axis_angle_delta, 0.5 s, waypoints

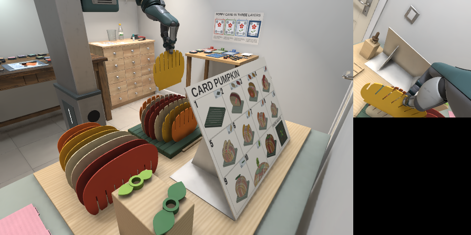R 44 -497 1130, 0 -7 -100, -7 -100 7, 0, tips 15 39 125, 17 51 125, 7 44 66. Base. Camera -456 -980 1246, 66 59 -47, 67 -74 1

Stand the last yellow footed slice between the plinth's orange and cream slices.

position: 0.2 0.0 0.0; rotation: -0.08 0.93 0.37 0.1; thumb: 0.1 0.8 -0.2; index: 0.0 -0.4 -0.1; middle: 0.0 0.0 0.0
base: -2.7 0.0 0.1
